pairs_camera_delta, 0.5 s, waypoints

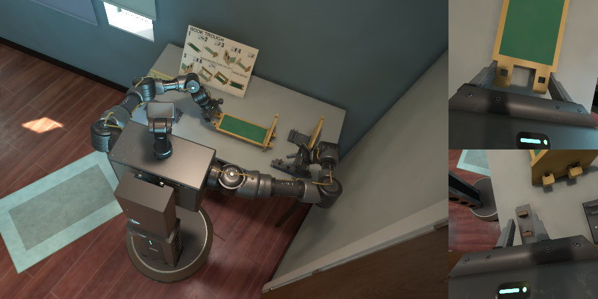R 322 56 1681, -62 13 77, 40 -79 46, 36. L -38 -161 1825, 42 57 71, -34 82 -46, 97. Base. Camera 1569, 10 -46 -88

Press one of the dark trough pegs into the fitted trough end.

R: position x=-5 y=+4 z=+9 rotation rx=-0.2 ry=-0.1 rz=-0.7 | L: position x=+0 y=+0 z=-1 rotation rx=-0.3 ry=+0.5 rz=-0.3 grip=-10 | base forward=+0 left=+0 turn_left=+0.0
